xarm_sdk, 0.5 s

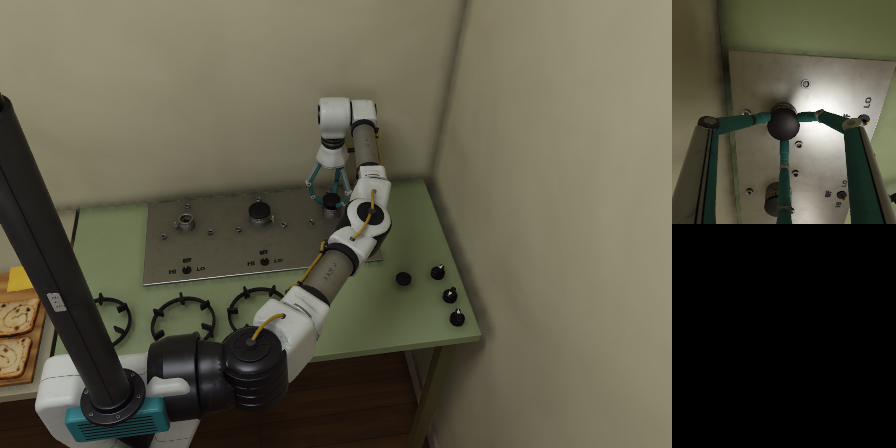R 700 -437 59, 0 -1 -100, -90 44 0, 43, tips 0 -28 198, 23 14 198, -24 15 199. Base. Camera -444 -243 1227, 66 -12 -74, -15 -99 3
arm.set_servo_cartesian([700.3, -437.1, 59.1, -179.9, -0.3, -116.1])
arm.set_gripper_position(208)
arm.move_thumb(0.0, -28.3, 198.0)
arm.move_index(23.4, 14.1, 198.3)
arm.move_middle(-23.7, 14.5, 198.7)
base.move(0.0, 0.0, 0.0)

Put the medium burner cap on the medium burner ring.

arm.set_servo_cartesian([700.1, -436.4, 45.6, -180.4, 0.3, -116.1])
arm.set_gripper_position(136)
arm.move_thumb(0.0, -1.6, 189.9)
arm.move_index(-10.1, -7.2, 184.3)
arm.move_middle(10.9, -7.2, 183.8)
base.move(0.1, -0.2, 0.0)
